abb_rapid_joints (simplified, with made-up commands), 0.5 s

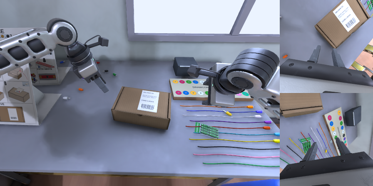R joints 47 45 -42 129 39 -106 -28, 455 -213 163, 57 -9 -82, 81 -12 58, 60. L joints 78 46 -72 98 90 -83 -13, 488 156 157, 11 -31 -94, -90 -44 3, 38. Torso joints 347. Base. Head 2 43. Camera 123 4 465, 73 3 -68, 4 -100 0
T_ROB_R: MoveAbsJ [46.7,44.8,-41.6,129.0,38.8,-105.7,-28.1], v10, fine, tool0;
T_ROB_R: g_MoveTo 60.3;
T_ROB_L: MoveAbsJ [78.2,46.1,-71.5,98.0,89.5,-82.8,-13.4], v10, fine, tool0;
T_ROB_L: g_MoveTo 38.2;
Set_torso [347.0];
Set_base [0.0,0.0,0.0];
Set_head [2.5,43.1];

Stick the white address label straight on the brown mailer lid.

T_ROB_R: MoveAbsJ [46.9,44.7,-41.6,129.0,38.9,-105.9,-28.1], v10, fine, tool0;
T_ROB_L: MoveAbsJ [79.3,48.6,-71.8,98.0,89.6,-84.2,-10.5], v50, fine, tool0;
T_ROB_L: g_MoveTo 40.2;
Set_torso [345.9];
Set_base [0.1,0.0,0.0];
